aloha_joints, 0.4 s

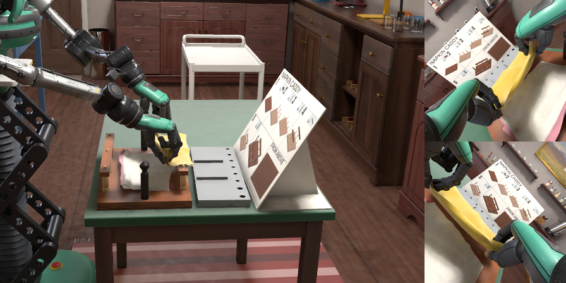R joints 15 77 -46 112 15 -26 54, 444 -323 863, 26 -4 -97, 94 26 24, 0, tips 14 35 125, 20 48 121, 5 49 120, -10 38 59, -21 37 55. L joints 43 6 -70 91 11 -75 53, 420 -136 875, 2 -2 -100, -94 35 -3, 0, tips 12 -35 125, 21 -48 121, 4 -49 120, -10 -38 58, -21 -37 55. Torso joints 324. Base. Camera 365 -1682 1406, 13 93 -34, 99 -13 3
[0.744, 0.100, -1.218, 1.586, 0.184, -1.300, 0.919, 0.00, 0.012, -0.035, 0.125, 0.021, -0.048, 0.121, 0.004, -0.049, 0.120, -0.010, -0.038, 0.058, -0.021, -0.037, 0.055, 0.270, 1.347, -0.808, 1.959, 0.268, -0.461, 0.948, 0.00, 0.014, 0.035, 0.125, 0.020, 0.048, 0.121, 0.005, 0.049, 0.120, -0.010, 0.038, 0.059, -0.021, 0.037, 0.055, 0.324, 0.000, 0.000, 0.000]

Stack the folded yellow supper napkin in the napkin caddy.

[0.710, 0.115, -1.240, 1.616, 0.150, -1.301, 0.945, 0.00, 0.012, -0.038, 0.124, 0.020, -0.045, 0.120, 0.004, -0.048, 0.120, -0.010, -0.038, 0.059, -0.020, -0.037, 0.055, 0.201, 1.369, -0.787, 1.983, 0.153, -0.444, 1.054, 0.00, 0.014, 0.038, 0.124, 0.020, 0.046, 0.120, 0.005, 0.048, 0.120, -0.010, 0.038, 0.059, -0.021, 0.037, 0.055, 0.324, 0.000, 0.000, 0.000]
